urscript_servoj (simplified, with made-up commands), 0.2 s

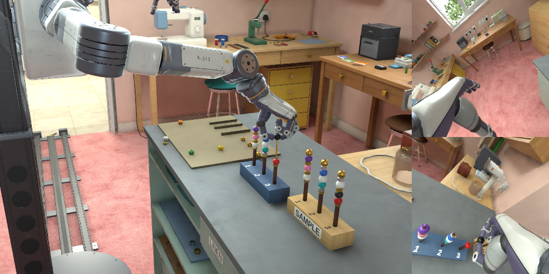R joints 51 87 -63 99 62 -47 41, 520 -537 160, 1 0 -100, 95 -30 1, 5, tips 18 32 106, 19 60 108, 7 45 64, -10 42 58, -22 41 52. L joints 79 74 -51 117 69 -96 52, 500 375 385, 0 0 -100, -96 -29 0, 96, tips 15 12 123, 21 -106 124, 4 -106 125, -13 -107 122, -28 -104 102. Torso joints 760. Base. Camera -22 -1452 591, 33 87 -37, 93 -36 0
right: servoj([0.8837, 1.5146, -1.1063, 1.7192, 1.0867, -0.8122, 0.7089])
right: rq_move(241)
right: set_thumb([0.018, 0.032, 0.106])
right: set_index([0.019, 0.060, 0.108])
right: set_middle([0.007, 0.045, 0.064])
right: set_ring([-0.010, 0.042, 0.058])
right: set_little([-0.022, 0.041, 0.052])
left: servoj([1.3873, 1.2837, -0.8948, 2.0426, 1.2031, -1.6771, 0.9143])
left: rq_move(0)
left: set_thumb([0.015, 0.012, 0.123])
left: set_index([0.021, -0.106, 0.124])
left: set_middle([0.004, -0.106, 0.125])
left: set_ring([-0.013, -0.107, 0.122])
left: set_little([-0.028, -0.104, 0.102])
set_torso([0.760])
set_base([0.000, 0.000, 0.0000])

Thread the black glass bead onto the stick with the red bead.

right: servoj([0.8792, 1.5124, -1.1092, 1.7172, 1.0808, -0.8063, 0.7139])
right: rq_move(255)
right: set_thumb([0.018, 0.034, 0.105])
right: set_index([0.019, 0.056, 0.106])
right: set_middle([0.007, 0.044, 0.065])
right: set_ring([-0.010, 0.042, 0.057])
right: set_little([-0.021, 0.041, 0.052])
set_base([0.000, 0.000, -0.0001])
